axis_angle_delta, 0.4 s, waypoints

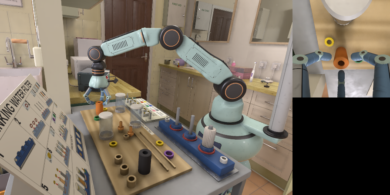R 514 -338 71, -1 0 -100, 52 86 0, 52, tips 0 -34 134, 29 17 135, -29 17 135. Base. Camera 719 475 382, -49 -82 -31, -87 50 6

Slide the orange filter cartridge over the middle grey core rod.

position: 0.0 0.0 -1.7; rotation: -0.75 -0.66 -0.07 0.1; gripper: 3.7; thumb: 0.0 0.5 -0.2; index: -0.7 -0.4 -0.2; middle: 0.9 -0.5 -0.2
